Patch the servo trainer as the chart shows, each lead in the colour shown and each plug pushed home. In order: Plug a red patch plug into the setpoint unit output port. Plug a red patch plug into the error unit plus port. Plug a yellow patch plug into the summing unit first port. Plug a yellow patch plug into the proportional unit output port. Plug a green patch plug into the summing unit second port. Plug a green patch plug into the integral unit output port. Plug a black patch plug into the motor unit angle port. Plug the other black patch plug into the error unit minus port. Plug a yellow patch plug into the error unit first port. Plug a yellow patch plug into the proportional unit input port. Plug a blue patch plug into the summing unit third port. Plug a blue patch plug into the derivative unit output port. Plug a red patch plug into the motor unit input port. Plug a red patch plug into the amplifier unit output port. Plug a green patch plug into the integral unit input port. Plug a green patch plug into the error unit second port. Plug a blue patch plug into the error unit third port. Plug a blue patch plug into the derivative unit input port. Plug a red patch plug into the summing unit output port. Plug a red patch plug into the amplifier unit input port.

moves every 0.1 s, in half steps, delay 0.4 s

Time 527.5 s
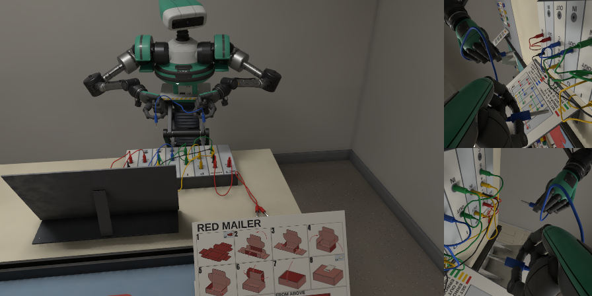C529 R433671623513544411599500514001t518534606i518556608m506545563r490543556l478542551e343665715 L482671625497544410600500497003t516467607i518443608m506455563r490457556l478458551e562662727

hold
hold
Li501505497
hold
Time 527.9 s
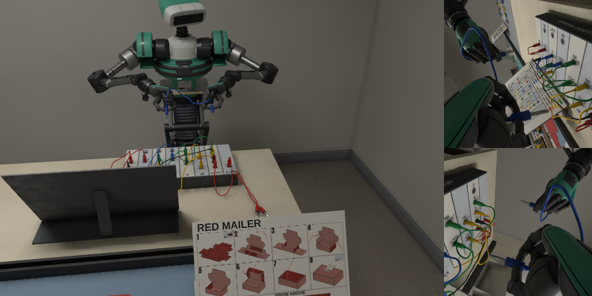C529 R440670640519543412598500521001t518534606i518556608m506545563r490543556l478542551e344665725 L490670646504544410600500504003t516467607i518443608m506455563r490457556l478458551e562662753

hold
hold
hold
hold
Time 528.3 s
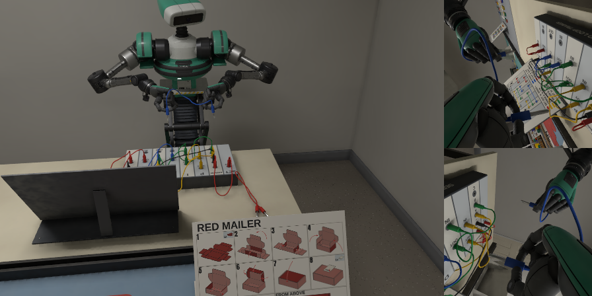C529 R441671640519544412598500522001t518534606i518556608m506545563r490543556l478542551e344665726 L490671646504544410600500505003t516467607i518443608m506455563r490457556l478458551e562662755

R504510496504498501500 L497516494500498503500
R510522493509498503500 L493532490500496506500
R515538490514496502500 L490554485502496507500
R518550487518494504500 L491570483502494507500
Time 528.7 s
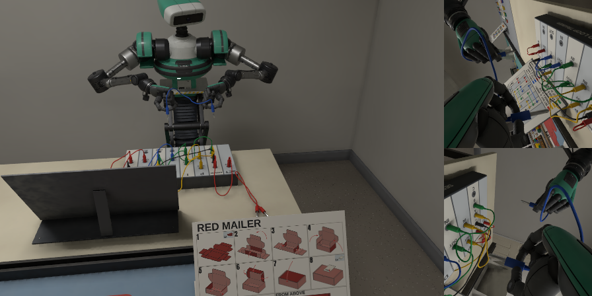C529 R441670641519544412598500522001t518534606i518556608m506545563r490543556l478542551e344665726 L490670647504544410600500504003t516467607i518443608m506455563r490457556l478458551e562662755

R515556487517494505500 L494580486500494506500
R511558491517494505500 L494582492500494506500i501506497
R505560494516496504500 L496582496500496506500i501505497
R504558496516496504500 L496578499500496506500
